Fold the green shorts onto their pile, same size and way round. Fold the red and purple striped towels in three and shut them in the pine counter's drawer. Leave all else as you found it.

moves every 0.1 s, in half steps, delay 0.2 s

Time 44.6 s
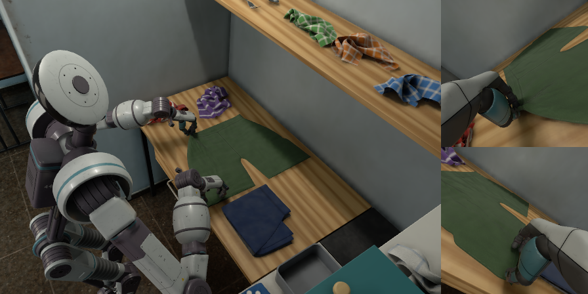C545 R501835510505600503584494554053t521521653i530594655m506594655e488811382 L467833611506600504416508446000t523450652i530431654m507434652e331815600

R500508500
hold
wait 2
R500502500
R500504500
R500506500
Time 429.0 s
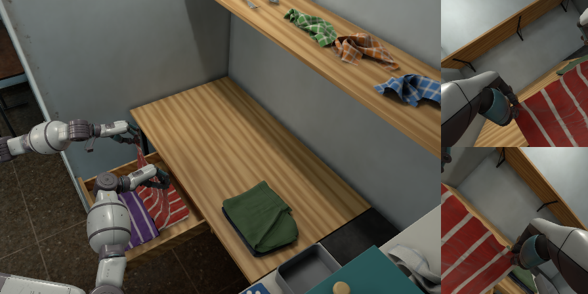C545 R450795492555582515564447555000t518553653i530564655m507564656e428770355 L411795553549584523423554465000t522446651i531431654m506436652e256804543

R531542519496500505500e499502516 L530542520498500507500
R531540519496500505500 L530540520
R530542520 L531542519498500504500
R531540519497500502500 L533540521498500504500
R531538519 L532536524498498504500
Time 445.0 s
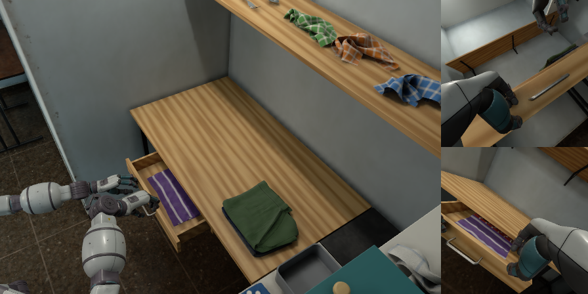C545 R431824480520596517573474563030t521533653i530583654m506583655e422780338 L401864539575561526442579481030t522467653i529418655m506416654e236843486

L560504538502496496500
L554502537502496496500
L550502535501496494500m500498501
L545502531502496496500e565500487
L540502525500496497500e559500489
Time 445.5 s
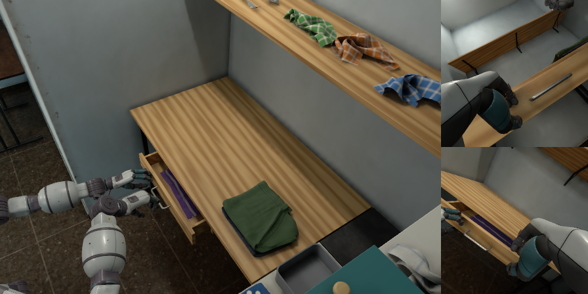C545 R431824480520596517573474563030t521533653i530583654m506583655e422780338 L417865549577556530447583480030t522467653i529418655m506416654e256845486

L534502522500496497500m499499501
L529504519
L525502517502498499500
L518502514
L510502507
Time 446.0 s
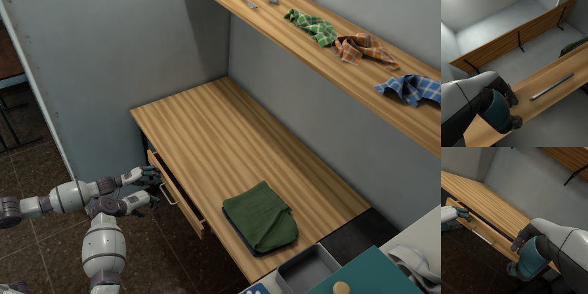C545 R431824480520596517573474563030t521533653i530583654m506583655e422780338 L427865555578554532450584480030t522467653i529418655m505416655e270844484

Lm501499500
L500500500499500498500
hold
hold
L502500499
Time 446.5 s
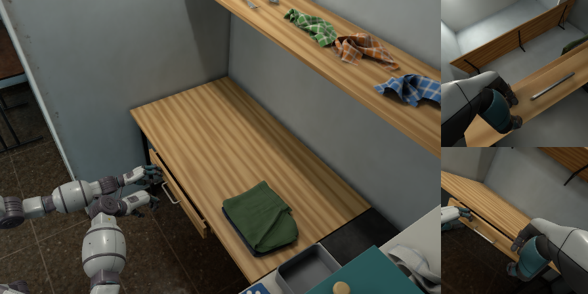C545 R431824480520596517573474563030t521533653i530583654m506583655e422780338 L428865557578553533451585480030t522467653i529418655m506416655e274844484

L504500502m500501500
L509500506
L510502507
L511502509m499499500
L511502509m499498500
L511502509
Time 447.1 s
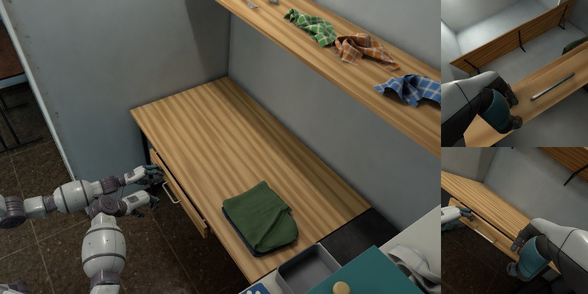C545 R431824480520596517573474563030t521533653i530583654m506583655e422780338 L430865557579552533452585480029t522467653i529418655m506418654e275844484

L511500509
L511500509m500498501
L510500507
L509500506m501500500
L506498505m500501500
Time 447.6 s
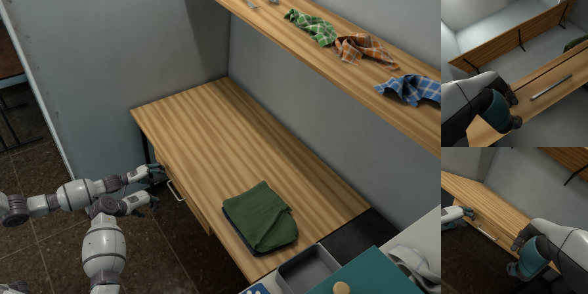C545 R431824480520596517573474563030t521533653i530583654m506583655e422780338 L433865560578553533451585480030t522467653i529418655m505416655e279842486

L506500505
L505502504
L505500504
L505500504
L506498505
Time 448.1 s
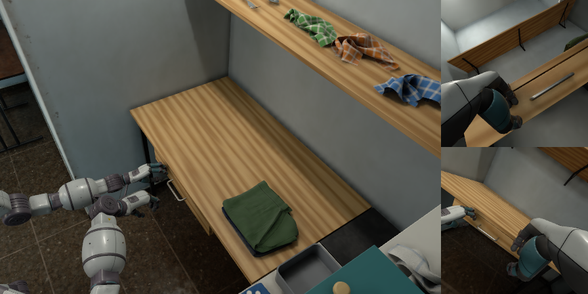C545 R431824480520596517573474563030t521533653i530583654m506583655e422780338 L435865561578553533451585480030t522467653i529418655m506417655e281841487

L508500504
L509500506
L509502506m500497501
L510504507m500495501
L513504508m500494502
